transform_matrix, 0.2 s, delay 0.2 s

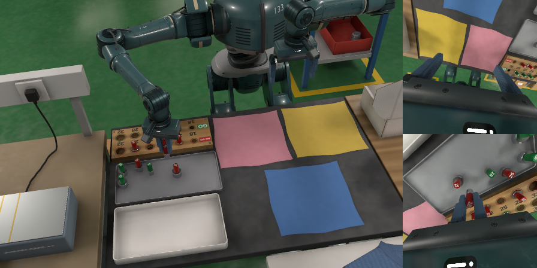R 441 -389 112, 0 0 -100, -32 -95 0, 16. L 416 23 314, 0 0 -100, 0 -100 0, 110. Base. Camera 1358 -334 1097, -70 5 -72, 15 99 -7
right matrix: 0.947 -0.323 -0.001 0.441 -0.323 -0.947 -0.004 -0.389 0.000 0.004 -1.000 0.112; gripper: 0.016
left matrix: 1.000 0.000 -0.001 0.416 0.000 -1.000 0.000 0.023 -0.001 0.000 -1.000 0.314; gripper: 0.110
base: 0.000 0.000 0.000

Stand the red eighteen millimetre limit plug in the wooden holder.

right matrix: 0.842 -0.539 -0.010 0.387 -0.539 -0.842 -0.005 -0.337 -0.005 0.010 -1.000 0.113; gripper: 0.010
left matrix: 1.000 0.000 0.000 0.416 0.000 -1.000 0.000 0.023 0.000 0.000 -1.000 0.314
